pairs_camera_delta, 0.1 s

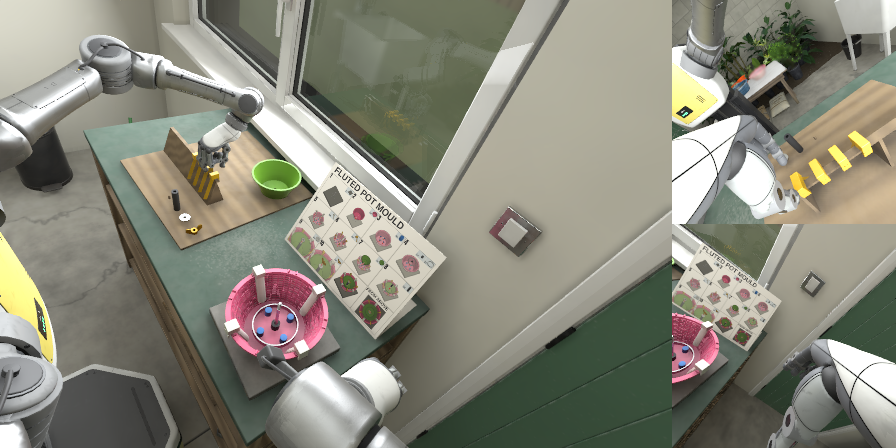R 16 264 513, -22 68 70, 77 -32 56, 104, tips 9 -10 133, 25 112 135, 6 113 135, -11 113 131. L -378 -181 1093, -22 69 69, 74 -35 58, 22, tips 14 -24 134, 16 -78 136, 7 -47 80, -11 -43 71. Base. Camera 867, 22 -68 -70

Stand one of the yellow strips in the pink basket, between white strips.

R: position x=+0 y=+0 z=+0 thumb thumb_x=+0 thumb_y=+0 thumb_z=+0 middle middle_x=+0 middle_y=+0 middle_z=+0 | L: position x=-2 y=+4 z=+5 rotation rx=+0.1 ry=-0.4 rz=-0.3 grip=+1 thumb thumb_x=+1 thumb_y=-1 thumb_z=+0 index index_x=+0 index_y=+0 index_z=+0 middle middle_x=+0 middle_y=+0 middle_z=+0 ring ring_x=+0 ring_y=+0 ring_z=+0 | base forward=+0 left=+0 turn_left=+0.0
